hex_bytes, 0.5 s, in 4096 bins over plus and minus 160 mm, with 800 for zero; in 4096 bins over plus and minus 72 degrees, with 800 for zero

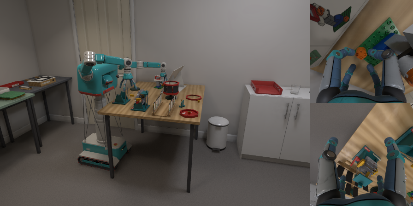R -230 489 1729, -1 100 0, 32 0 95, 126, tips 0 -73 123, 72 0 123, 0 72 123, -72 0 123. L 100 658 2558, -1 100 0, -42 0 -91, 45, tips 0 29 123, 29 0 123, 0 -29 123, -29 0 123. Base. Camera 714, 0 34 94, 100 0 0

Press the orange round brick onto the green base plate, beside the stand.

80080080080080080000080080080080080080080080080080080080074B7923DB800800800A4A800800800800800800800800800800800800800800800
